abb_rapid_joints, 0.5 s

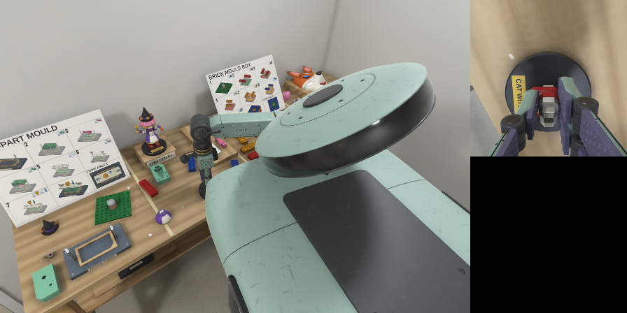R joints 51 104 -78 125 -72 92 -10, 593 88 73, 0 -1 -100, 100 -9 0, 18. Torso joints 609. Base. Camera -115 249 840, 69 -27 -67, -37 -93 -1
MoveAbsJ [51.2,103.6,-78.3,125.1,-72.2,92.0,-9.5], vmax, fine, tool0;
g_MoveTo 18.2;
Set_torso [609.0];
Set_base [0.0,0.0,0.0];

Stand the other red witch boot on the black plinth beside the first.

MoveAbsJ [51.9,102.9,-78.6,125.8,-73.0,91.2,-10.1], vmax, fine, tool0;
g_MoveTo 12.5;
Set_base [-0.1,-0.1,0.0];
